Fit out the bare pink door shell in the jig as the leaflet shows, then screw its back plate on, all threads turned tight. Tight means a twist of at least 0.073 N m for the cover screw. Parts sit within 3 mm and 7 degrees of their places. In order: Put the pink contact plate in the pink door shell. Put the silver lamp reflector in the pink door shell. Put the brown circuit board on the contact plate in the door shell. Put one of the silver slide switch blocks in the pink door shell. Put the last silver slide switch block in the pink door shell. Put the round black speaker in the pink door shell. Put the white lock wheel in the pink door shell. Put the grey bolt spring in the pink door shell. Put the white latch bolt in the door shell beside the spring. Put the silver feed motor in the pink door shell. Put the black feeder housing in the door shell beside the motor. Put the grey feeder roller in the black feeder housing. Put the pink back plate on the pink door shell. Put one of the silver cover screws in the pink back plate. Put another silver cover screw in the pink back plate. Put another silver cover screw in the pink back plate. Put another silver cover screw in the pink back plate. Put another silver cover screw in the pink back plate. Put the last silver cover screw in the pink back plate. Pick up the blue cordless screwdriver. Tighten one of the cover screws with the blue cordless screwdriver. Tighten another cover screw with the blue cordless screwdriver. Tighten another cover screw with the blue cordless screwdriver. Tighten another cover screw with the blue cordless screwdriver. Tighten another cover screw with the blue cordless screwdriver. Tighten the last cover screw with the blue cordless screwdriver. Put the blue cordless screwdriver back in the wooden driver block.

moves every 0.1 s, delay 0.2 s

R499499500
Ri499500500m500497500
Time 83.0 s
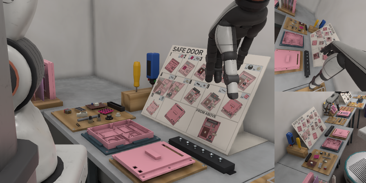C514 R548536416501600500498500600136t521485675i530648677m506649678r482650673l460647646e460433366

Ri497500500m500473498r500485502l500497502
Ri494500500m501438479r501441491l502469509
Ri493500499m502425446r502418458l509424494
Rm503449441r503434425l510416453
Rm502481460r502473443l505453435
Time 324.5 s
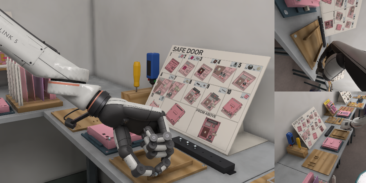C514 R510584394539571441583500556000t525555654i526577657m509562597r486558586l469557578e377476392

R498500502502500502500
R499499500504500503500
R500498500506500504500
R499498500506500504500
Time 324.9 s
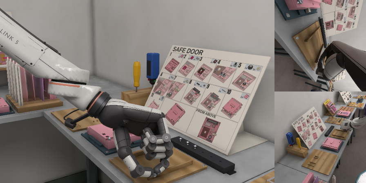C514 R510585395538573444583500556000t525555654i526577657m509562597r486558586l469557578e377476392

R499497501506500504500
R499498501506500504500
R500498500505501503500
R500498500505501503500
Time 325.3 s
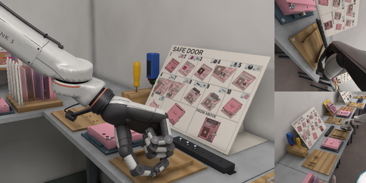C514 R509584396533581451583501556000t525555654i526578657m509562597r486558586l469557578e376476392

R500499500506500503500
R500498500506500503500
R499498501505500504500
R499499501505500504500
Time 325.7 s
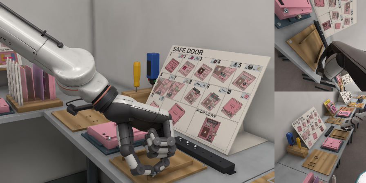C514 R509584396528586457583500555000t525555654i526578657m509562597r486558586l469557578e377476391

R499500501506500504500
R500499501506500503500t500502500i501497499
R499499501506500504500
R499499501506500504500
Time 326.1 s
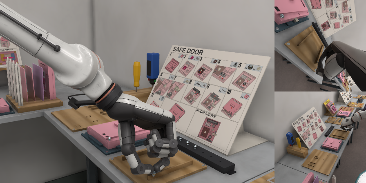C514 R509584396523591465583500555000t525556654i526577657m509562597r486558586l469557578e378476391

R500499500505500502500
R500499499502500501500i500498499m500501500
hold
R500499500t500501499
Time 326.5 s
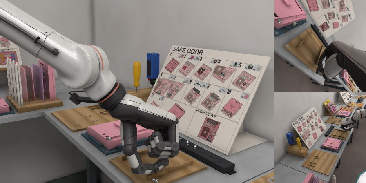C514 R509584397520593470583500556000t525557654i527576657m509562597r486558586l469557578e379476390

hold
hold
hold
hold
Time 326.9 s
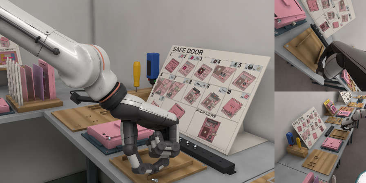C514 R509584397520593470583500555000t525557654i527575657m509562597r486558586l469557578e380476390

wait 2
R499496500i500499499
R499492500t500497501i500503500m500500503r500500503l500500502
R501486499503500502500t500494501i499507500r500498504
R502482497506499505500t500493501i499508500m500500503r500498505l500500502
R503480494513498509500m499500503r500500503l500500502
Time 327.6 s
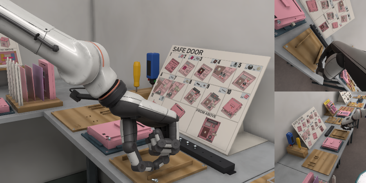C514 R509580396518595473583500556000t525552655i526580656m509562600r486557590l469557580e379476390

R505481493519497513500m499500503r500500503l500500502
R508484491523496516500m500500503r500501502l500500502
R508487490524496518500m500500503
R508489490524496519500l501499501
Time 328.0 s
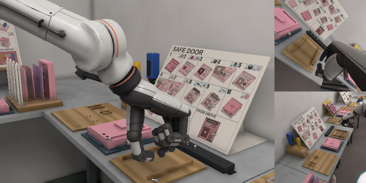C514 R511573394499600501580500560003t525549655i526584656m509562603r486557593l469557583e388478387

R508489489525496520500m500500502l501499501
R508491490524496520500
R507494491522497518500l500499501
R505497493517497515500
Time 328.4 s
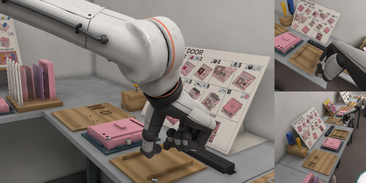C514 R512568392474592531576500565003t525549655i526584656m509562605r486557594l470556584e411488377

R502499496511498510500
R500500499506499506500
hold
hold
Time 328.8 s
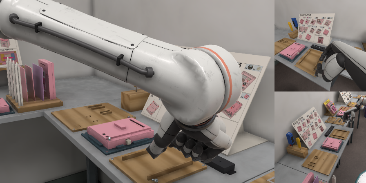C514 R513567391459579545574500567003t525549655i526584656m509562606r486557594l469555584e422498370

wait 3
R499499502
R499500502
R499500502
hold
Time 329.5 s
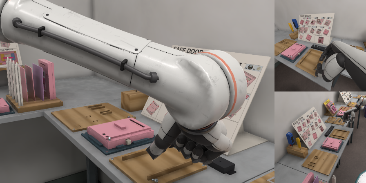C514 R513567391459579545574500567003t525549655i526584656m509562606r486557594l469555584e423498370

hold
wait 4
R499502501
R499505501
R498510502
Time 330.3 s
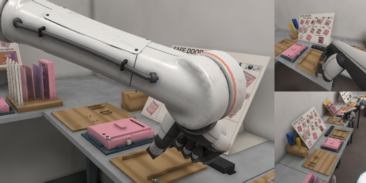C514 R513568391459579545574500567003t525549655i526584656m509562606r486557594l469555584e423498370

R497514502
R497517502
R497518502
R497518502
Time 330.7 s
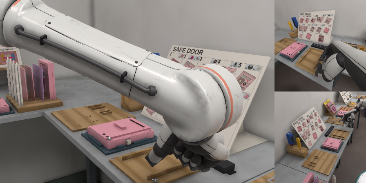C514 R512574392459579545574500567003t525549655i526584656m509562606r486557594l469555584e423499370

R497517502500501500500
R497517502
R497517502
R497515502
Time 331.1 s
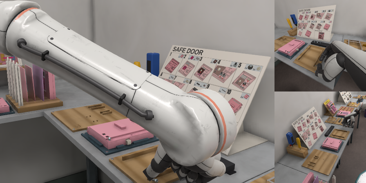C514 R511583392459578546574500567003t525549655i526584656m509562606r486557594l469555584e424500370

R498512502
R499508501
R499505501
hold
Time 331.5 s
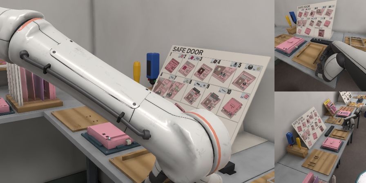C514 R511588393459579546574500567003t525549655i526584656m509562606r486557594l469555584e425501369

hold
hold
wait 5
R498500503500499500500
R497500505500498500500
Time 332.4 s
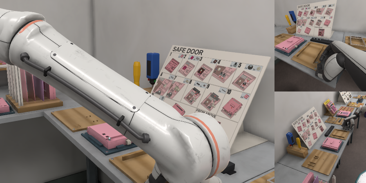C514 R511588393459579546575500567003t525549655i526584656m509562606r486557594l469555584e425501370

R497500505500498500500
R498500504500498499500
R498500504500498500500
R498500504
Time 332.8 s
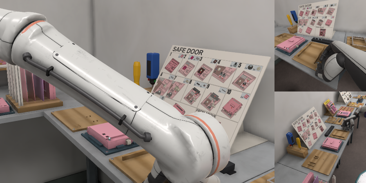C514 R510589394458579545572500569003t525549655i526584656m509562606r486557594l469555584e426501370

R499500502500499500500
R499500501
R499501501
R499501501
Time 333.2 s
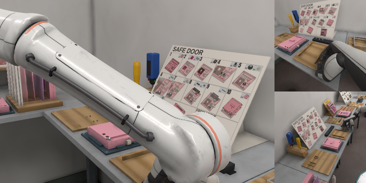C514 R510589395457579544571500570003t525549655i526584656m509562606r486557594l469555584e426501370

R499501501
hold
R499500500
R499501500
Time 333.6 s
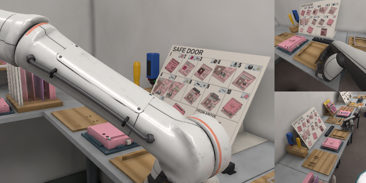C514 R510590395457579544571500570003t525549655i526584656m509562606r486557594l469555584e427502370

hold
R499499501t499500500
hold
hold
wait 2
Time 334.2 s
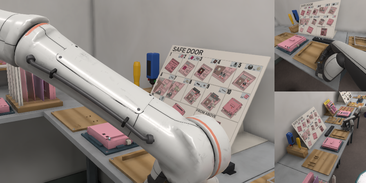C514 R510590395457579544571500570002t524549655i526584656m509562606r486557594l469555584e427502370

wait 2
Rt500505500i500495500
R500500501
Ri500495500
Rt500503500i501495500
Ri501495500
Rt499503500i500495500
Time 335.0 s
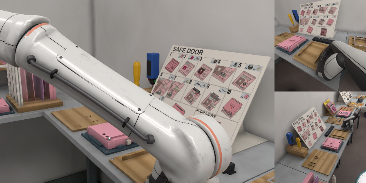C514 R510590395457579544571500570000t525554655i526579657m509562605r486557594l469555584e427502370

Rt499500499i500499499
Rt500501499i501498498m500500497r499500498l501501498
Rm500499495r499500496l501501496
Rt500502499i500497498r500500496
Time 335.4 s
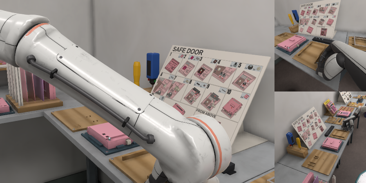C514 R510590395457579544571500570000t525555654i527577657m509562604r486557592l470556583e427502370

Rm500500496r500501496l500501497
R499498500
Rm500501497r500501497l500500498
R499497501
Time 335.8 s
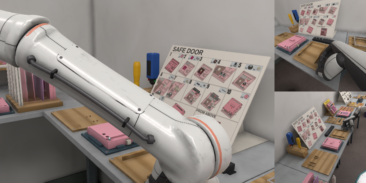C514 R510590395457579544571500570000t525554654i526577657m509562599r486558588l469557579e427502370

R499495501
R499494501
R499493501
R499493501
